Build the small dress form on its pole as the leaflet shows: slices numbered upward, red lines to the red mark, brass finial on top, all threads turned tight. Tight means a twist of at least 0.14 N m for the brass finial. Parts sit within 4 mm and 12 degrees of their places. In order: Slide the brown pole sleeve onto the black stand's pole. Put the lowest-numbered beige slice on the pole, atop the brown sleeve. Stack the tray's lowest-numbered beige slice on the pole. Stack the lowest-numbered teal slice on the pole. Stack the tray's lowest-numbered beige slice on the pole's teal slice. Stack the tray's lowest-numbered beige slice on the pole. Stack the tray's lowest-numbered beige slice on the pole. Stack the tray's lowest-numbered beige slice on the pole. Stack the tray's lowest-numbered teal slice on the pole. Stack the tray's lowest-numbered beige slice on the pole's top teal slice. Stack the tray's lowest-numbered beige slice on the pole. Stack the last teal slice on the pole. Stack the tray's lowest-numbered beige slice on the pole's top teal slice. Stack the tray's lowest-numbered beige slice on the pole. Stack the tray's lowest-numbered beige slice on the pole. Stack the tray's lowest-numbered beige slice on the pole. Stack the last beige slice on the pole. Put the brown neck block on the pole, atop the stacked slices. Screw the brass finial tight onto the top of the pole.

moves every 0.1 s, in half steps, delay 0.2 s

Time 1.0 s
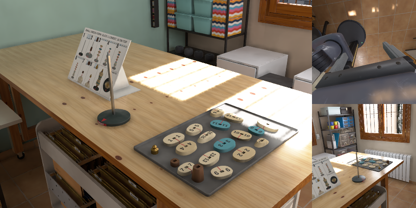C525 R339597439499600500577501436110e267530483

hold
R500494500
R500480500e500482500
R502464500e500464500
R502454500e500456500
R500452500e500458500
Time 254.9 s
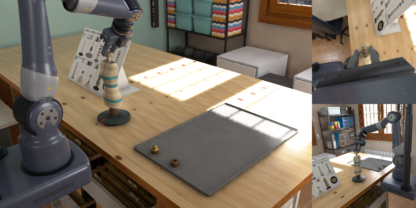C525 R447591561454577545570501571032e418515478

R500510498
R500510498
R500512498
R500512498
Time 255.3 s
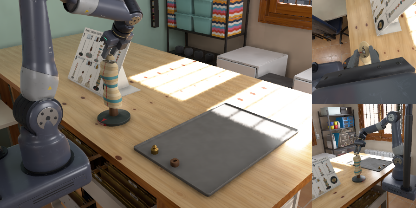C525 R447593561454577545570501571032e419515479

R500510498
R500510498
hold
hold
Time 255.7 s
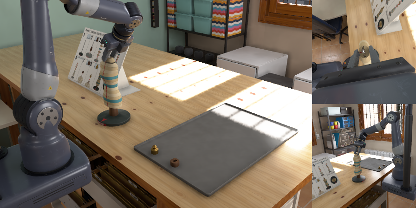C525 R447596560454577545570501571032e420515480

hold
R500500498500500500515
hold
hold
hold
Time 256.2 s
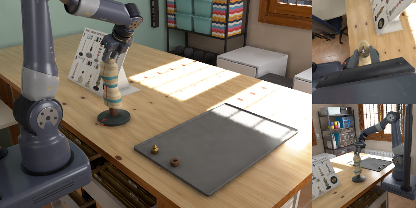C525 R447596560454577545570501571043e420515480

R500496498
R504488494
R510480488
R521476479
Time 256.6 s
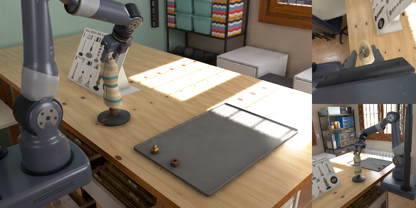C525 R447595560454577544570501571047e419515480

R529482467498504500500
R540502449494520496500
R550522432490538492493
R559538416486554490500
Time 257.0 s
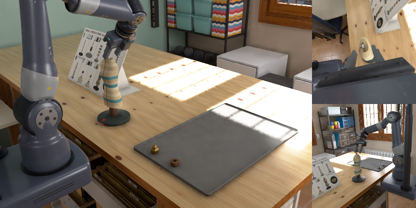C525 R454592553458578546575501566047e418514476

R565548406480564489500
R567554404476572491500
R567554406474578493500
R567554410474580497500
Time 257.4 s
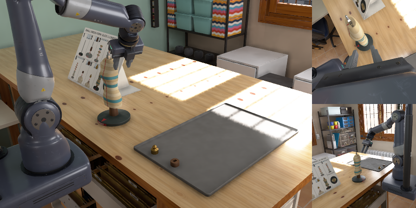C525 R466601536482585549595501532040e409513469

R565554412474582501500
R563554412474582505500
R561554412476580507500
R561558410478582511500
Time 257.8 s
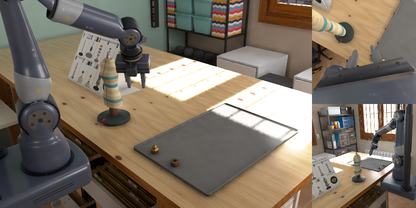C525 R481614515510595531594502466040e409513469

R561560410480580513500
R561562408483580515500
R561566406487578518500
R557570408489572518500
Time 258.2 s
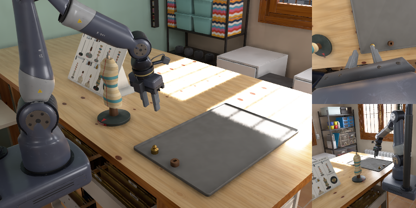C525 R494627495512599510557501418040e424515472

R549570416491564516500
R536566435496550512500
R524558455498536508500
R513542476498522504500
